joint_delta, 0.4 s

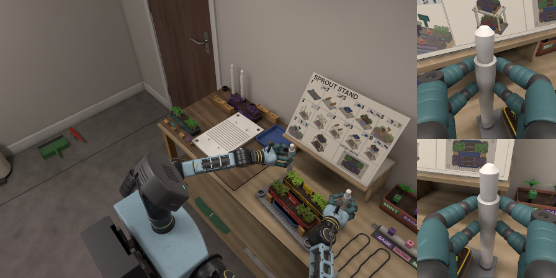R joints 39 50 -49 100 1 -27 150, 668 -214 187, 95 24 -21, 24 -97 2, 16, tips 19 -14 130, 19 18 130, -19 18 130, -19 -14 130. L joints 42 27 -46 87 17 -27 119, 697 81 187, 88 -41 -22, -43 -90 -2, 15, tips 19 15 130, 19 -17 131, -19 -17 131, -19 15 130. Torso joints 643. Base. Camera -89 -519 1254, 38 60 -70, 78 -61 -10

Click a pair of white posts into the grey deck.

R514508484503524491493485t500538470i500449452m500448451r500549451 L505503498502507496498485t500461471i500552448m500551450r500451452 T498 B500500500
